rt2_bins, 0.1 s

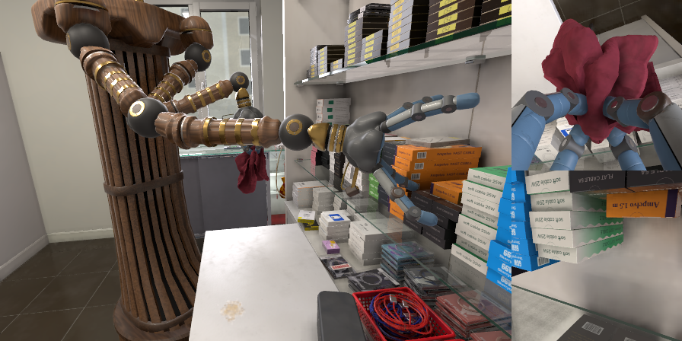R 1121 -65 1164, 95 29 -14, -11 71 70, 195, tips 0 -136 159, 140 0 161, 0 138 162, -138 0 161. L 448 200 1081, 20 5 -98, -92 34 -17, 16, tips 0 18 179, 22 -1 180, 1 -17 180, -19 3 179. Camera 1159 -672 1273, -61 75 -24, 78 62 -4

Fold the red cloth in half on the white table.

0 127 129 127 128 128 128 0 128 128 128 128 128 128 128 128 128 128 128 128 128 128 128 128 128 128 254 128 128 128 128 128 128 128 128 128 128 128 128
